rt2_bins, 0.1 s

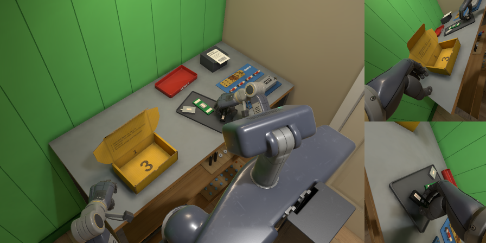R 481 -406 35, 13 -17 -98, 79 61 0, 23, tips 16 29 124, 21 67 125, 4 67 125, -13 63 121, -28 64 109. L 400 268 175, 20 -17 -97, -73 63 -26, 30, tips 15 -24 124, 21 -70 126, 4 -69 125, -13 -71 122, -28 -72 109. Base. Camera -107 391 1147, 48 -42 -77, -67 -74 -1

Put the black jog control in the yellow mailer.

0 128 128 136 128 128 128 232 128 126 129 128 129 128 128 128 129 128 128 128 128 128 128 128 128 128 128 128 128 175 128 128 128 128 128 128 128 128 128 128 128 128 128 128 128 128 128 128
